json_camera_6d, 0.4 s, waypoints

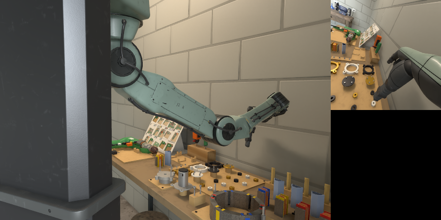R 379 134 1118, -24 92 32, -6 -34 94, 77, tips 19 -9 149, 20 122 149, 8 53 90, -13 49 80. Base. Camera 431, 1 -100 -9
{"arm": {"position": [0.379, 0.134, 1.118], "rotation": [-0.968, -0.210, -0.134, -0.057, -0.339, 0.939], "gripper": 0.077, "thumb": [0.019, -0.009, 0.149], "index": [0.020, 0.122, 0.149], "middle": [0.008, 0.053, 0.090], "ring": [-0.013, 0.049, 0.080]}, "base": [0.000, 0.000, 0.000]}

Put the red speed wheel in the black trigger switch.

{"arm": {"position": [0.377, 0.134, 1.120], "rotation": [-0.970, -0.207, -0.130, -0.054, -0.336, 0.940], "gripper": 0.077, "thumb": [0.019, -0.010, 0.149], "index": [0.020, 0.122, 0.150], "middle": [0.008, 0.052, 0.089], "ring": [-0.013, 0.049, 0.079]}, "base": [0.000, 0.000, -0.062]}
